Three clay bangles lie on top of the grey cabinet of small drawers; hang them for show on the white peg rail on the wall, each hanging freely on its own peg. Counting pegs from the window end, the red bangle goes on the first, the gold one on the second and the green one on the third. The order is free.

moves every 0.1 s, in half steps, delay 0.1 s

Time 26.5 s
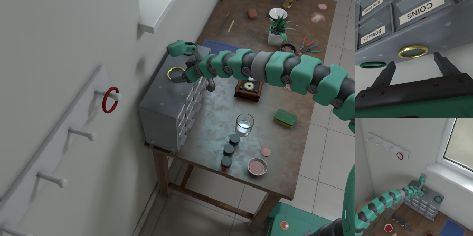C557 R497747464440567544441500420092e580676401

R495506505
R488516511
R483520513500500500497
R482518511
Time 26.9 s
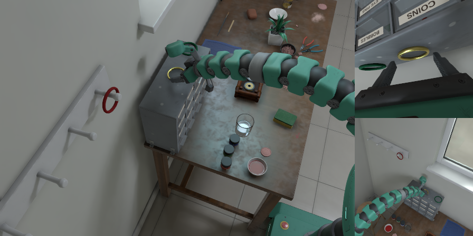C557 R495750466441567545440500420086e578678402

R489512507
R495506505
hold
hold
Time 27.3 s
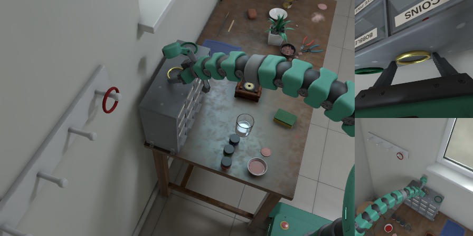C557 R492753467441567545440501420086e576683404

R500496500500500502497
hold
hold
R502496500500500500497
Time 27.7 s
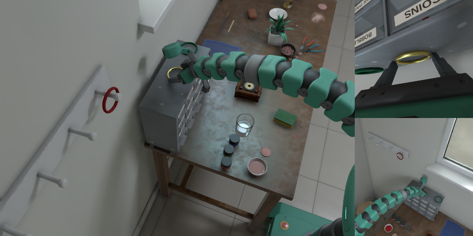C557 R492753467441567545440500420083e576683404

hold
R502498500500500500497
hold
R501498498500500500497
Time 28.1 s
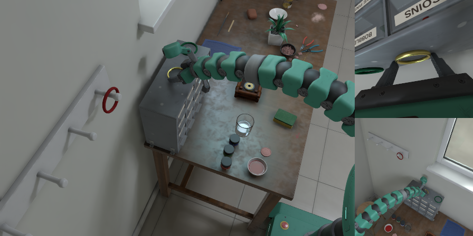C557 R492752467440567545440500420078e576683404

hold
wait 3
R500488500
R500476500
R502458500
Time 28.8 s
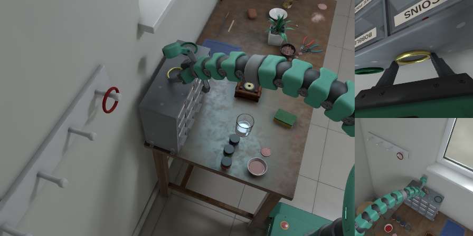C557 R492752467441567545440500420078e576683404

R502448500
R502446500
R502452500
R502472500
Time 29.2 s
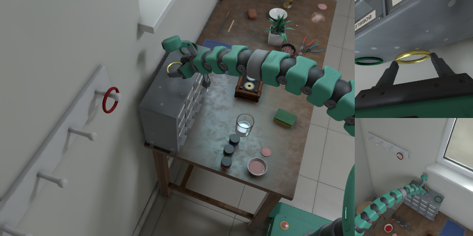C557 R492743467440567545440500420078e577678403

hold
hold
R502496500
hold
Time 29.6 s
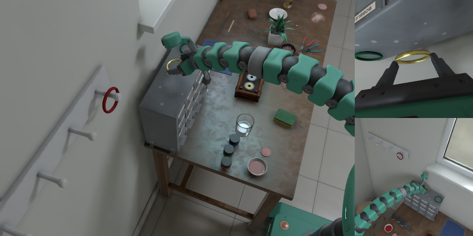C557 R492740467441567545440500420078e578677403

hold
R504486483500498498500
R507472461501496498500
R507456438506492499500
R505450424510488499500
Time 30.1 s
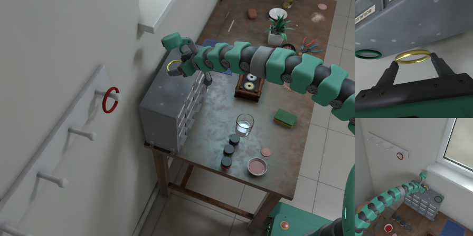C557 R493737462440567544441501419078e578673400

R500444409517482502500
R494440403522478507500
R489442400525478510500
R483446401526478512500
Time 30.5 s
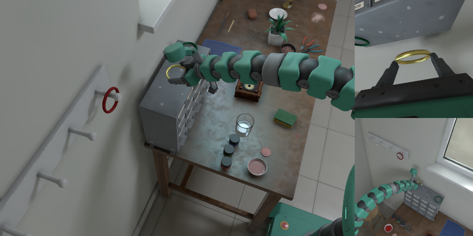C557 R492726443432559544452511413078e583661386

R477446403526478514500
R474450406526478514500
R470450407526478514500
R466452406527476516500
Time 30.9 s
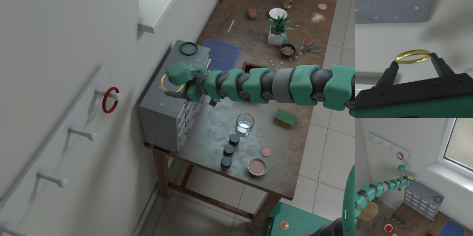C557 R487714423420542543465525410078e586655371

R465460410525478518500
R462458408526478520500
R463456410524480523500
R463460412524480523500
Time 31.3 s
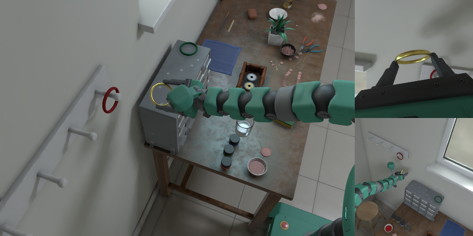C557 R480706404409523535475538411078e585656360

R463458410525480525500
R461458411523480525500
R461458413521482528500
R462458417521484528500
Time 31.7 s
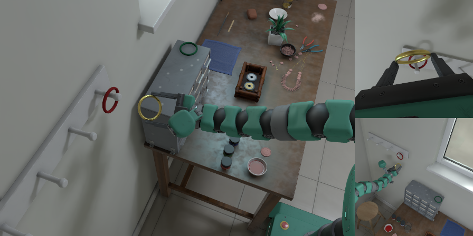C557 R472698385403501524480549415078e581660349

R463460419520484530500
R461460421519484532500
R462466425517486533500
R461464427515486533500
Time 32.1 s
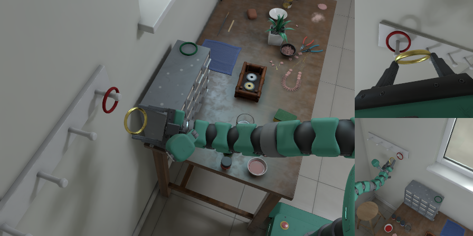C557 R463690368403478512477556420078e575668342

R459464430511486536500
R456464433509486537500
R459470442504490532500
R463470452501490529500
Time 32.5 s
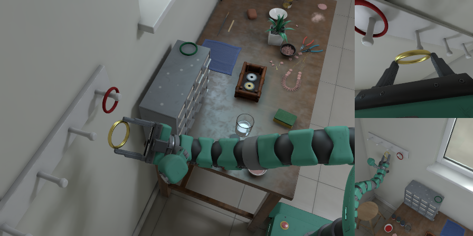C557 R454683354411454501470555422078e565680340

R470480464499492521500
R481488482499494513500
R492490492500496508500
hold
